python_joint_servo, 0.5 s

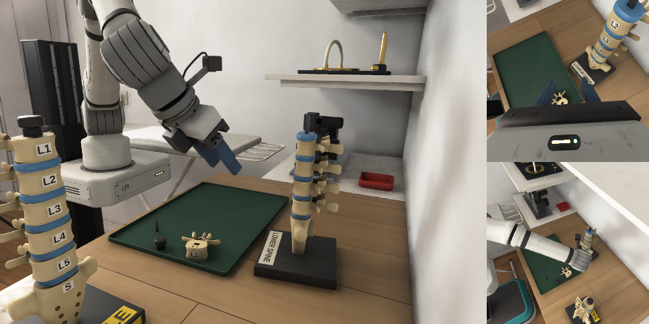R joints 36 38 79 39 77 62, 618 -235 1010, 25 58 -77, 92 -38 1, 51. Torso joints 455. Camera 875 -694 1163, -41 87 -28, 90 43 1
arm.servo_j([0.628, 0.659, 1.386, 0.686, 1.340, 1.089])
arm.gripper.move(0.051)
torso.move(0.455)

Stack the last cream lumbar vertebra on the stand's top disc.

arm.servo_j([0.632, 0.913, 1.186, 0.463, 1.602, 0.625])
